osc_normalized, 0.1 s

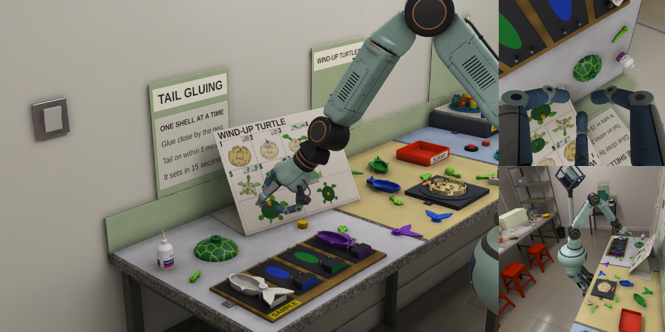R 556 140 147, 61 7 -79, 74 30 60, 34, tips 0 -28 133, 20 11 133, -20 12 133. Base. Camera -163 1538 823, 45 -82 -34, -88 -47 -3

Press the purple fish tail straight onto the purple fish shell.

[-0.062, -0.073, -0.005, -0.057, 0.023, 0.096, 0.58, 0.000, 0.009, 0.000, 0.000, 0.000, 0.000, 0.000, 0.000, 0.000, 0.000, 0.000, 0.000]
